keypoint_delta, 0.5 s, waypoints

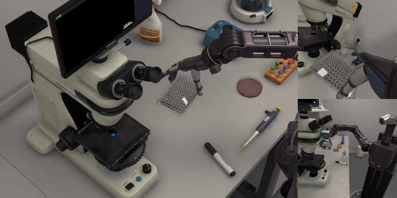R 83 1082 950, -16 95 -26, -88 -2 47, 81, tips 6 -7 103, 21 113 89, 1 83 106, -13 81 102, -30 101 74. Camera 1298, -1 77 64, 100 2 0

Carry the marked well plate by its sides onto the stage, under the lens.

R469479455482498494503500510t502538502i500500500m501479498r502481500l500500500
